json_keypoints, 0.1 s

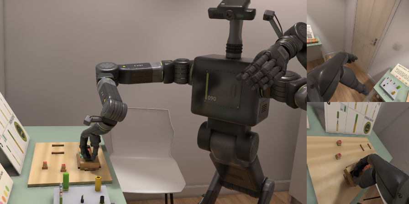R 473 -326 841, 1 0 -100, -8 -100 0, 19, tips 13 29 124, 24 62 126, 6 63 125, -10 43 56, -22 42 51. L 469 227 1210, 43 -60 -68, -86 -50 -10, 96, tips 15 12 123, 21 -106 124, 4 -106 125, -13 -107 122, -28 -104 102. Camera 1345 562 1320, -80 -56 -21, -59 81 7
{"right": {"points": [472.0, -325.2, 961.0, 474.3, -306.3, 841.0, 471.4, -344.8, 841.0], "thumb": [13.4, 29.0, 124.4], "index": [23.6, 62.4, 125.8], "middle": [6.2, 62.9, 125.2], "ring": [-10.1, 43.2, 55.6], "little": [-21.9, 41.8, 50.7]}, "left": {"points": [418.0, 298.3, 1291.8, 419.1, 197.6, 1204.6, 519.0, 255.4, 1216.2], "thumb": [15.0, 12.0, 123.1], "index": [21.1, -105.6, 124.2], "middle": [4.0, -106.2, 125.3], "ring": [-12.6, -106.9, 121.5], "little": [-28.2, -104.4, 102.2]}}

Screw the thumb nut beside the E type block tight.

{"right": {"points": [473.0, -325.1, 960.9, 474.5, -305.1, 840.9, 470.6, -345.1, 840.9], "thumb": [14.6, 28.5, 124.2], "index": [23.5, 63.0, 125.6], "middle": [6.2, 63.4, 124.9], "ring": [-10.2, 43.5, 55.5], "little": [-21.4, 41.8, 50.6]}, "left": {"points": [417.6, 297.9, 1292.0, 418.7, 197.2, 1204.7, 518.6, 254.9, 1216.5]}}
